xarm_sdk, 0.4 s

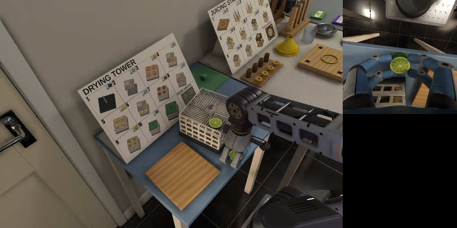R 514 -36 818, 1 0 -100, -15 99 0, 29, tips 18 -23 131, 18 22 131, -18 24 131, -18 -23 131. Camera 301 393 1538, 52 -44 -73, -71 -70 -9
arm.set_servo_cartesian([514.2, -36.3, 817.8, -180.0, 0.4, -171.1])
arm.set_gripper_position(194)
arm.move_thumb(18.2, -22.5, 131.2)
arm.move_index(18.4, 22.3, 131.1)
arm.move_middle(-18.4, 23.6, 131.3)
arm.move_ring(-18.4, -23.1, 131.3)

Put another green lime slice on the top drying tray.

arm.set_servo_cartesian([514.2, -36.3, 835.1, -180.0, 0.4, -171.1])
arm.set_gripper_position(94)
arm.move_thumb(18.2, -22.0, 128.9)
arm.move_index(18.4, 15.9, 128.3)
arm.move_middle(-18.4, 17.3, 128.4)
arm.move_ring(-18.4, -17.2, 128.4)
